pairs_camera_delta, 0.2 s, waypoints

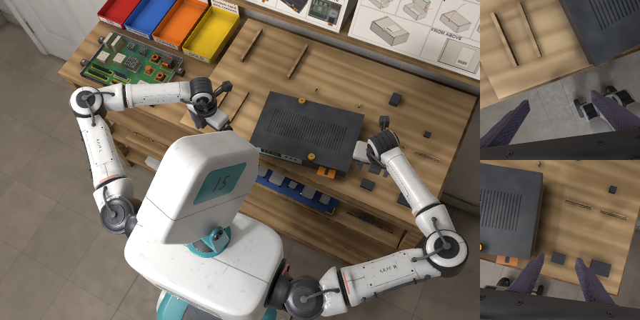R 397 27 1436, 17 26 95, 93 28 -24, 64. L -80 -77 1551, 10 44 89, 76 55 -35, 128. Base. Camera 1448, -10 -44 -89

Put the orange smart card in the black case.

done
